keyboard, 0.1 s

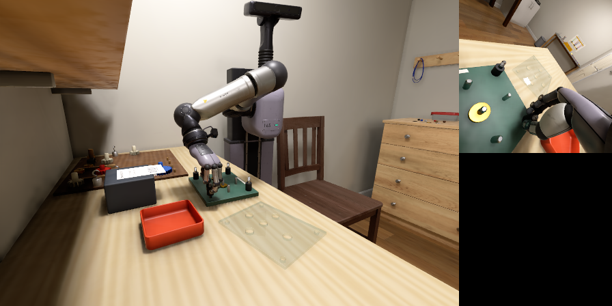R -46 222 503, 0 100 0, 59 0 -81, 10, tips 12 25 104, 19 46 105, 5 50 105, -9 36 47. Base. Camera 1043, 0 25 97, 100 0 0

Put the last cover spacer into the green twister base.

> f1 x10
